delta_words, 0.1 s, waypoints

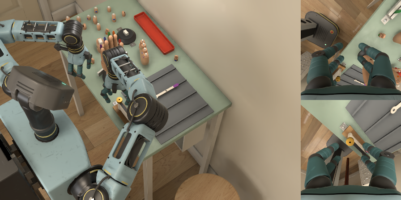R -127 1332 847, -1 100 -9, 99 0 -15, 54, tips 19 -35 131, 19 35 131, -19 35 131, -19 -35 131. L -279 1332 976, 0 100 0, 32 0 95, 35, tips 19 25 131, 19 -26 131, -19 -26 131, -19 26 131. Base. Camera 2227, 0 85 53, 100 1 0

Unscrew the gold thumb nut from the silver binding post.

R left 4 down 8 near 6 cw 1 close 11t500505500i500494500m500494500r500506500 L right 0 open 1t500500500i500500500m500500500r500500500 B500500500
